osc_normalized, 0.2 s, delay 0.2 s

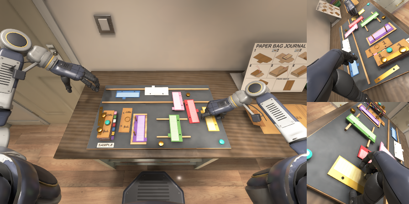R 412 -300 901, 0 0 -100, -1 100 0, 38, tips 15 11 113, 15 83 115, 6 43 74, -10 40 66, -22 39 59. L 471 312 1067, 0 0 -100, -9 100 0, 96, tips 15 12 123, 21 -106 124, 4 -106 125, -13 -107 122, -28 -104 102. Base. Head 0 54. Camera 105 1 1479, 59 0 -81, 0 -100 0

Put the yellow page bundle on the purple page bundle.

[0.002, 0.000, -0.003, 0.000, 0.000, 0.000, 0.32, 0.003, 0.025, -0.034, 0.002, -0.027, -0.044, 0.000, 0.000, 0.000, 0.000, 0.000, 0.000, 0.000, 0.000, 0.000, 0.002, 0.000, -0.001, 0.000, 0.000, 0.000, -1.00, 0.000, 0.000, 0.000, 0.000, 0.000, 0.000, 0.000, 0.000, 0.000, 0.000, 0.000, 0.000, 0.000, 0.000, 0.000, 0.000, 0.000, 0.000, 0.000, 0.000]
